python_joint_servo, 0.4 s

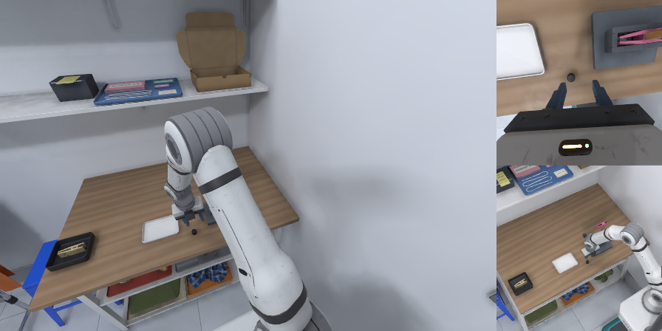R joints -18 36 110 -14 31 -147, 559 129 83, 9 -11 -99, -6 -99 10, 50. Torso joints 503. Base. Camera 4 117 768, 73 -30 -61, -38 -92 0
arm.servo_j([-0.308, 0.635, 1.925, -0.250, 0.542, -2.570])
arm.gripper.move(0.050)
torso.move(0.503)
base.move(0.000, 0.000, 0.000)

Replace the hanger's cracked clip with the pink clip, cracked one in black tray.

arm.servo_j([-0.278, 0.696, 1.866, 0.013, 0.578, -2.808])
